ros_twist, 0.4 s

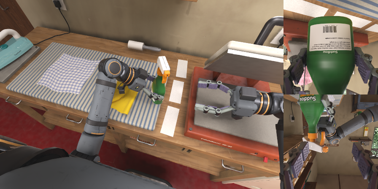R 423 -88 1052, 3 98 -20, -100 3 0, 80. L 486 56 947, 31 -70 -64, 91 41 -1, 80. Camera 122 20 1439, 54 16 -83, 29 -96 0

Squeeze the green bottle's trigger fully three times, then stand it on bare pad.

right_twist: {linear: {x: 0.000, y: 0.000, z: 0.000}, angular: {x: 0.00, y: 0.00, z: 0.00}}
right_gripper: {position: 0.080}
left_twist: {linear: {x: 0.081, y: 0.126, z: 0.014}, angular: {x: 0.03, y: 0.01, z: 0.88}}
left_gripper: {position: 0.053}
